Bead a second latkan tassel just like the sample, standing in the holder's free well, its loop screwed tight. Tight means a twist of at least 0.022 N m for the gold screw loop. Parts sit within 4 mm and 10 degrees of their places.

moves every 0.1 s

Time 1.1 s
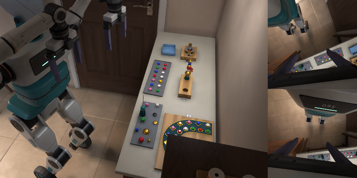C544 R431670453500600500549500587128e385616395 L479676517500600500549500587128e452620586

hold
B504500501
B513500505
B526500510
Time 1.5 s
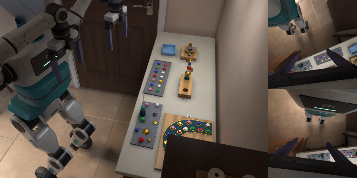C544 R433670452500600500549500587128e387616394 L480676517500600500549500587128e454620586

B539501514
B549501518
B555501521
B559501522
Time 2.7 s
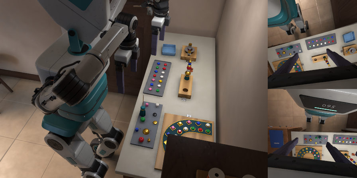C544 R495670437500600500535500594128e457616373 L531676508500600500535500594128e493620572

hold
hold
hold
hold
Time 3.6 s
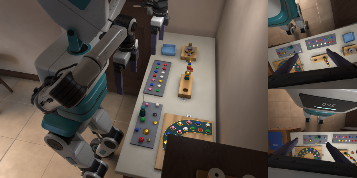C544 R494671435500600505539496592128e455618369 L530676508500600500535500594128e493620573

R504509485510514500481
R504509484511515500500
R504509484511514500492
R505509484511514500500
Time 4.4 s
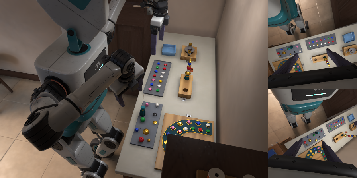C544 R498679422509593536574469560086e440634347 L530676508500600500535500594128e493620573

R506508483511515499493
R506508483511515500500
R506508483511514500492
R506508483511514500500
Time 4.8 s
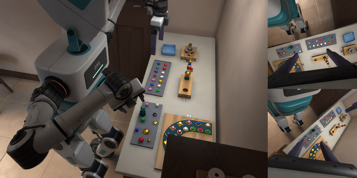C544 R501682414519585549585461535071e429645339 L530676508500600500535500594128e493620573

R506508483511515500492
R506508483511515500500
R506508482511515499497
R506508482511514499500
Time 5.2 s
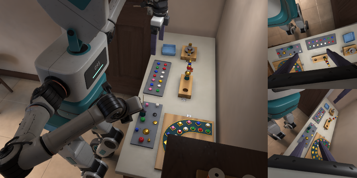C544 R504686406532576557590457508060e417654335 L530676508500600500535500594128e493620573

R506507482511514500500
R506508482511515500500
R507508482511515500500
R507507481511514500500
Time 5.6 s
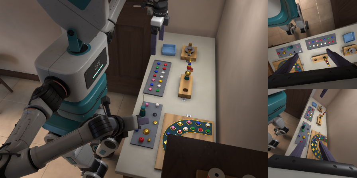C544 R507689398545565561588458480060e407663335 L530676508500600500535500594128e493620573

R506507480511514500500
R506508480511515500500
R506508481511515500500
R506507481511515500500
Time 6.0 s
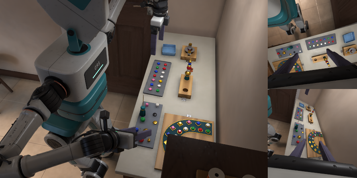C544 R509692391557556560582463457060e397669336 L530676508500600500535500594128e493620573

R506508480511515500500
R506508479511515499500
R506508479511514499500
R506508479511514500500
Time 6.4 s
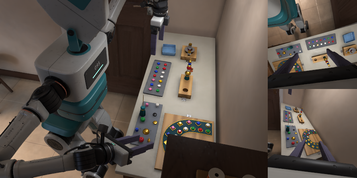C544 R512696382570546554569472434060e389673339 L530676508500600500535500594128e493620572

R507507479512515500500e488509507
R506508480512515500500
R505508479511515500500
R505509479511514500500
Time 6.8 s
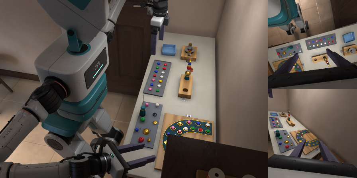C544 R515699372582537545552486416060e384676341 L530676508500600500535500594128e493620572

R505508480510514500500
R504506483508511500500
R503504489505507500500
R502503494503504500500
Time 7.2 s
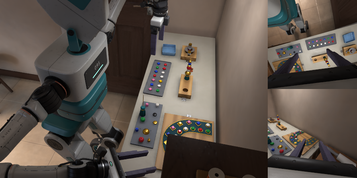C544 R517702364589531534536499407060e382676342 L530676508500600500535500594128e493620573

R500501498
hold
hold
hold
L500500501
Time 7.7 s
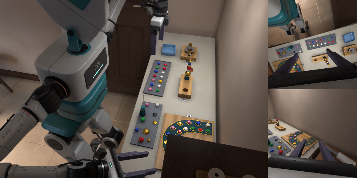C544 R517703363589531532534500406060e382676342 L530676508500600500535500594128e493620573

L501499503500498500500
L501499505499496500500
L501498507498494499500
L502498510498493499500e492504509
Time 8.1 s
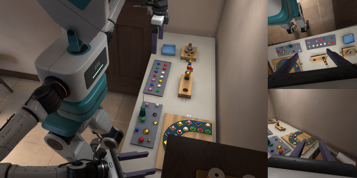C544 R517703363589531532534500406060e382676342 L531676510501600498529501596128e492622575

L502498513497491500500e490505510
L502498514496489500500e489507513
L502498516496488500500e489509514
L502499517495487500500e488512515
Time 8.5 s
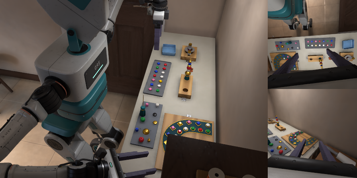C544 R517703363589531532534500406060e382676342 L532675517502600493514507599128e487625580

L502500517494486500500e488514516
L501501517494485501500e489516517
L500503517493485502500e489519517
L499505515492485503500e490522517
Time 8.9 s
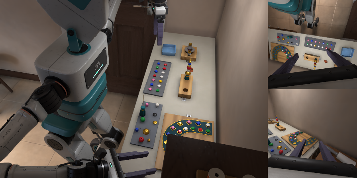C544 R517703363589531532534500406060e382676342 L532675524503598483491517598128e482633588

L499506513492485504500e492524516
L499508510491486505500e494526514
L499509507491486505500e495528513
L498510503491487506500
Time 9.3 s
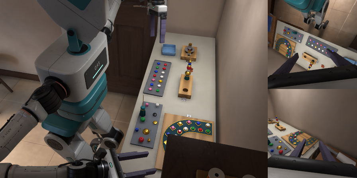C544 R517703363589531532534500406060e382677342 L532678528502596471471529591128e479645595

L498511498491489507500
L499512494491490508500e507529505
L499511489492492509500e511529503
L498510485493493509500e517528499
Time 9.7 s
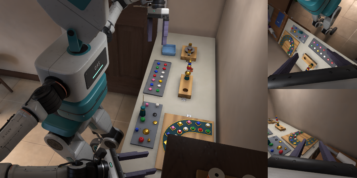C544 R517703363589531532534500406060e382677342 L531683527497590457452537580128e482659598

L497510481494495509500e519526497
L497508478495497508500e522524493
L497506475497498508500e525522490
L495504473499499508500
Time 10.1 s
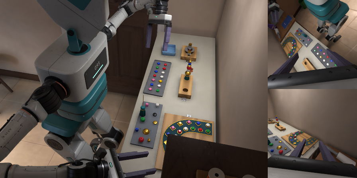C544 R517703363589531532534500406060e382676342 L530687516488585449441535573128e492670595

L495502472501500507500
L494501472502500506500e529507482
Re500503499 L493500473504501504500e514479491
Re500502500 L492498475506501503500e516478488
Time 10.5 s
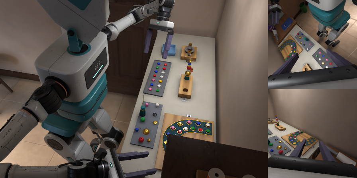C544 R517703363589531532534500406060e382676342 L527688504480585452439527574128e505674587

L492498476507500502500e521484482
Re500499500 L493498478508500501500e521486481
R500500500 L493499482509499500500e518482481
L493498484510498498500e516480481
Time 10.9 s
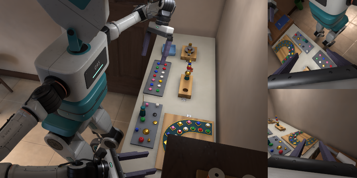C544 R517703363589531532534500406060e382676342 L524687495478590464438516577128e515666578

L494498486510498497500e514478480
L495498489510498497500e511478482
L496498493510497496500e508477483
L497498495510497495500e505477486
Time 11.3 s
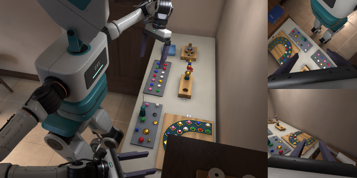C544 R517703363589531532534500406060e382677342 L522686490484596478435506576128e520656570

L498499496509497495500e502476487
L500499497508496495500e501479488
L500498498507496495500
L500498500507496495500e499482490
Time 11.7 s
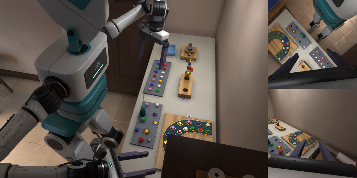C544 R517703363589531532534500406060e382677342 L521686488492599491432501573128e521647564

L501498500506496495500
L501498500505497496500e497485494
L501499501504498497500
L501499501502498498500
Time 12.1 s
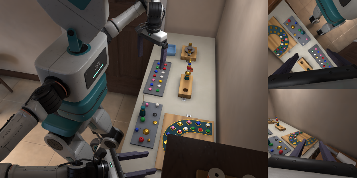C544 R517703363589531532534500406060e382677342 L522685488499600499428500569128e520640561

L500499501501499499500
hold
L500500500
hold
hold
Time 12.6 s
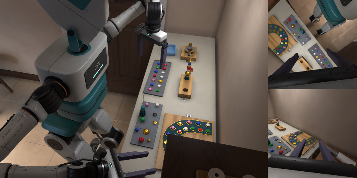C544 R517703363589531532534500406060e382677342 L522685489500600500427500569128e520640560

L498504491500500500496
L495510481500500500487
L492516471
L490519464500500499487e510493469
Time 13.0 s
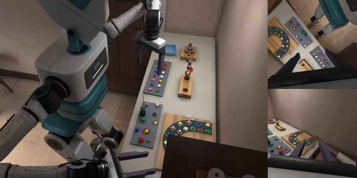C544 R517703363589531532534500406060e382677342 L519690479500600500427500569107e523639554

L489521460e510493463
L489521459500499500491e509495461
L489524461
L490527464
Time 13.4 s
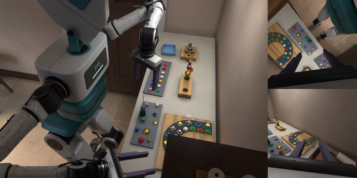C544 R517703363589531532534500406060e382677342 L514700461500600501427499568098e527637537

L493534472
L495541481
L498544491
L500542497499500500497
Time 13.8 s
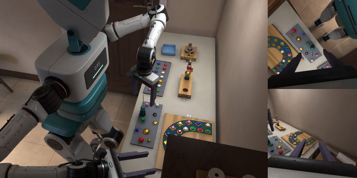C544 R517703363589531532534500406060e382677342 L513716454500600501427499568098e531643526

L500533500499500500497e505513498
L500522501499501500497e502507498
L500511501
L500504500500500500500
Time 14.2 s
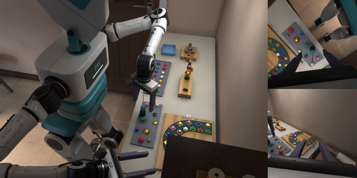C544 R517703363589531532534500406060e382677342 L512727454500600500427500569095e533647526

L500500500
hold
hold
hold
L500507500500500500460
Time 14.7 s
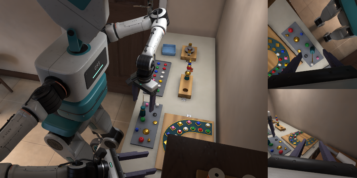C544 R517703363589531532534500406060e382677342 L512727454500600500427500569095e533647526

L500514500500500500460
L500514500500500500460
L500510499
L499505500500500500470
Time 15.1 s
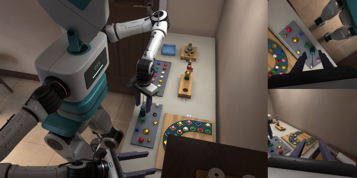C544 R517703363589531532534500406060e382677342 L512732454500600500427500569055e534650525

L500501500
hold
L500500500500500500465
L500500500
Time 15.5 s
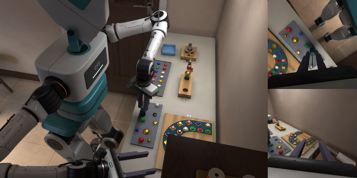C544 R517703363589531532534500406060e382677342 L512733454500600500427500569026e534650525

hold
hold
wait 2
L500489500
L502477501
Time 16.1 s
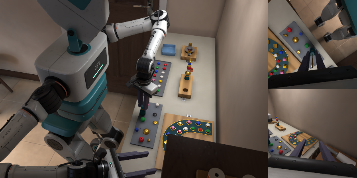C544 R517703363589531532534500406060e382677342 L513729454500600500427500569023e533649525

L510469506
L519467513
L530478520
L539491526
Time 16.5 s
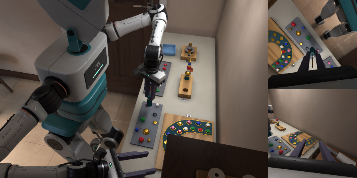C544 R517703363589531532534500406060e382677342 L523718461500600500427500569023e532646534

L542498528e496505531
L543499528
L543498528
L543498528
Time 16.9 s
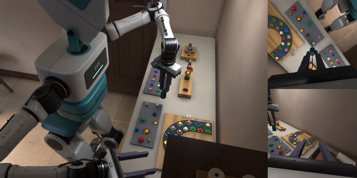C544 R517703363589531532534500406060e382677342 L542717474500600500427500569023e530649547

L543498528
L542497528
L542497527e497502510
L542498527e498502507
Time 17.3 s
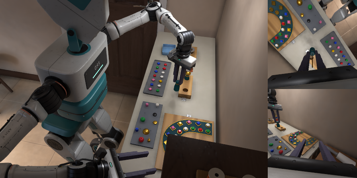C544 R517703363589531532534500406060e382677342 L561716487499600500427500569023e528652554

L540501526e499504505
L535505523e500505503
L523511515
L510516506
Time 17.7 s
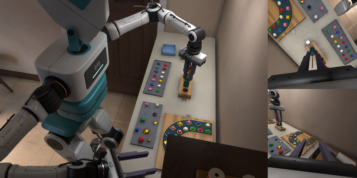C544 R517703363589531532534500406060e382677342 L573720495499600500427500569023e528654555

R500500500 L503512501
hold
hold
hold
hold
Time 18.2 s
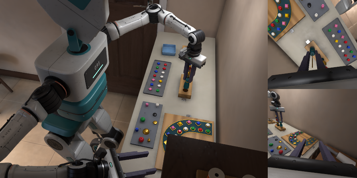C544 R517703363589531532534500406060e382677342 L574722495500600500427500569023e528655555

L500506499
L499512499
L499513500
L500510500
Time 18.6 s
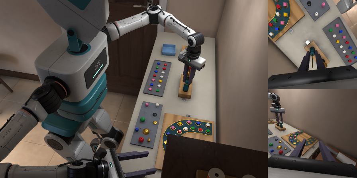C544 R517703363589531532534500406060e382677342 L573725495500600500427500569023e529657555

L500507500
L500505500
L500503500
hold
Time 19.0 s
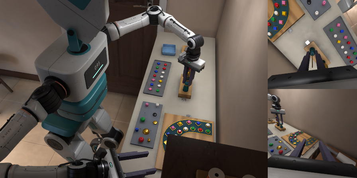C544 R517703364589531532534500406060e382677342 L573728495500600500427500569023e529658555

hold
hold
L500505500
L500511500
L500511500
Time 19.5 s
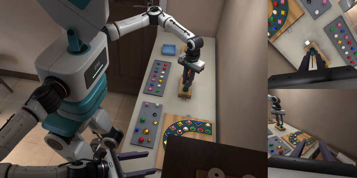C544 R517703363589531532534500406060e382677342 L573730495500600500427500569023e529659555

L500508500
hold
L500501500
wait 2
L500501500500500500517
hold
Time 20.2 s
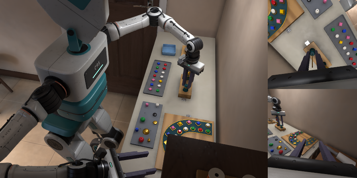C544 R517703363589531532534500406060e382677342 L573732495500600500427500569023e529660555

hold
hold
hold
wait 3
L500488500
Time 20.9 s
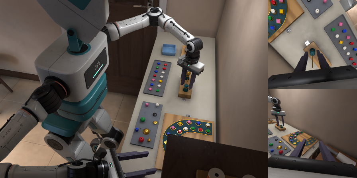C544 R517703363589531532534500406060e382677342 L573732495500600500427500569040e529660555

L500474500e498487499
L500461500e497482498
L499452499e497482497
L497449496e497480494
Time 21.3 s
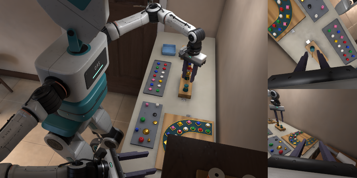C544 R517703364589531532534500406060e382677342 L573716495500600500427500569040e528653555

L492453491500501501500e498480491
L481472479500504501500e500486489
L471492466500506500503
L466505461500507500500
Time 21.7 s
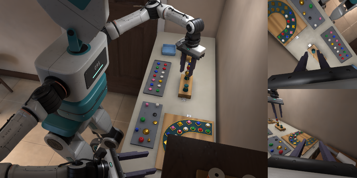C544 R517703364589531532534500406060e382677342 L567703488500600500430500571040e528647550

L466511461500507500500
L467515462500507500500
L467517462500507500500e506500476
L467518462500507501500e505499473
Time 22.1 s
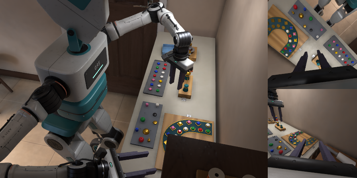C544 R517703363589531532534500406060e382677342 L553708470501600500438500579043e531647540

L467518462499507501500e505501471
L467518462499507500500e504502469
L467517462499507500500
L468518462500507500503
